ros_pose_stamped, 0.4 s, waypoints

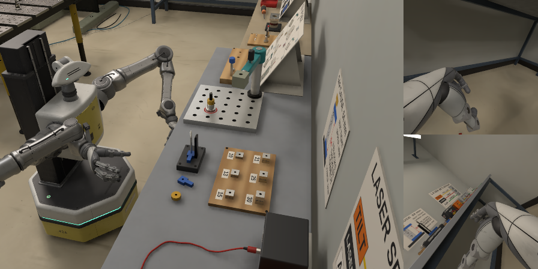R 492 -405 788, 99 13 -3, 13 -99 8, 104, tips 9 -10 133, 25 112 135, 7 113 135, -11 113 131. L 515 84 458, -13 -62 -78, -98 20 0, 24, tips 15 -23 122, 17 -79 124, 7 -47 80, -11 -44 71. Base. Camera 987 -1266 1621, -19 78 -60, 97 24 0
right_pose: {position: {x: 0.4924, y: -0.4052, z: 0.7884}, orientation: {x: -0.715, y: -0.073, z: -0.695, w: 0.018}}
right_gripper: {position: 0.1037}
right_thumb: {thumb_x: 0.0088, thumb_y: -0.0100, thumb_z: 0.1331}
right_index: {index_x: 0.0249, index_y: 0.1123, index_z: 0.1349}
right_middle: {middle_x: 0.0065, middle_y: 0.1127, middle_z: 0.1353}
right_ring: {ring_x: -0.0114, ring_y: 0.1131, ring_z: 0.1313}
left_pose: {position: {x: 0.5145, y: 0.0843, z: 0.4577}, orientation: {x: 0.598, y: -0.728, z: 0.210, w: 0.260}}
left_gripper: {position: 0.0237}
left_thumb: {thumb_x: 0.0152, thumb_y: -0.0232, thumb_z: 0.1222}
left_index: {index_x: 0.0167, index_y: -0.0789, index_z: 0.1240}
left_middle: {middle_x: 0.0066, middle_y: -0.0472, middle_z: 0.0800}
left_ring: {ring_x: -0.0106, ring_y: -0.0435, ring_z: 0.0711}
base: {forward: 0.0000, left: 0.0000, turn_left: 0.000}

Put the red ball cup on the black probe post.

right_pose: {position: {x: 0.4925, y: -0.4053, z: 0.7883}, orientation: {x: -0.715, y: -0.072, z: -0.696, w: 0.018}}
left_pose: {position: {x: 0.5360, y: 0.0987, z: 0.3089}, orientation: {x: 0.572, y: -0.730, z: 0.228, w: 0.297}}
left_gripper: {position: 0.0240}
left_thumb: {thumb_x: 0.0147, thumb_y: -0.0230, thumb_z: 0.1223}
left_index: {index_x: 0.0163, index_y: -0.0791, index_z: 0.1240}
left_middle: {middle_x: 0.0066, middle_y: -0.0473, middle_z: 0.0801}
left_ring: {ring_x: -0.0106, ring_y: -0.0435, ring_z: 0.0712}
